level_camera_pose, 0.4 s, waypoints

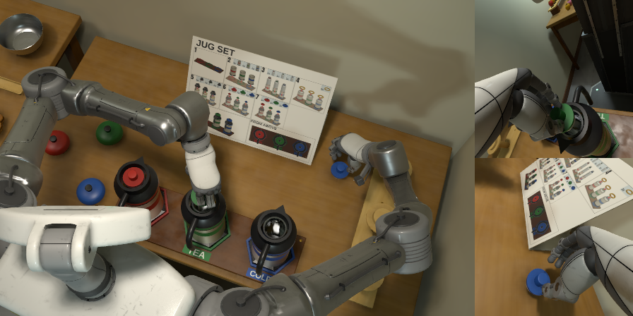R 299 1450 653, 0 100 0, -57 0 82, 38, tips 14 24 134, 26 78 135, 7 78 135, -11 43 71. L -89 1243 478, 0 100 0, -34 0 94, 16, tips 16 -33 134, 26 -67 136, 7 -65 135, -11 -47 60. Base. Camera 1528, 0 91 42, 100 0 0
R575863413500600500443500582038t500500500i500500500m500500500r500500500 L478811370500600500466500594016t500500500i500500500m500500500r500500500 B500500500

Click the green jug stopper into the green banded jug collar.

Rt500499500r500499500 L477814370499600498466502594001t500491498i499506498m500503499r500501500
